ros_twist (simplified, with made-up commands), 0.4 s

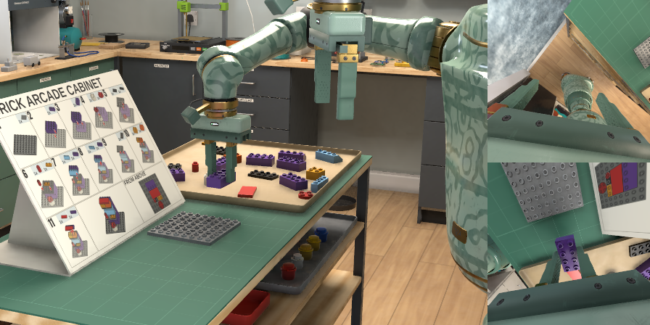R 535 -281 72, -2 0 -100, 81 -58 -1, 30. L 446 216 306, 0 0 -100, 0 -100 0, 110. Base. Camera 725 1259 499, -15 -96 -25, -99 15 1

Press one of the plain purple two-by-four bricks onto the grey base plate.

right_twist: {linear: {x: 0.139, y: 0.165, z: -0.004}, angular: {x: 0.01, y: 0.00, z: 0.07}}
right_gripper: {position: 0.000}
left_twist: {linear: {x: 0.000, y: 0.000, z: 0.000}, angular: {x: 0.00, y: 0.00, z: 0.00}}
left_gripper: {position: 0.110}
cmd_vel: {linear: {x: 0.000, y: 0.000}, angular: {z: 0.000}}
